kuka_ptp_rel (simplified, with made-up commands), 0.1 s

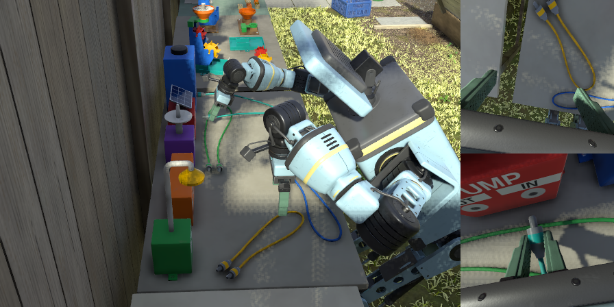R joints 90 65 -41 98 68 -86 24, 594 -448 848, 43 0 -90, 0 -100 0, 19. L joints 159 61 -88 106 116 -115 51, 430 336 1055, 0 0 -100, 0 -100 0, 110. Torso joints 280. Base. Camera 582 1313 1802, -3 -84 -54, -100 4 0

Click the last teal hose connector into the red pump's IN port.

R: PTP_REL {A1 1.09, A2 -0.94, A3 0.00, A4 -2.00, A5 -0.17, A6 -0.56, A7 -1.35}
R: GRIP(0.0)
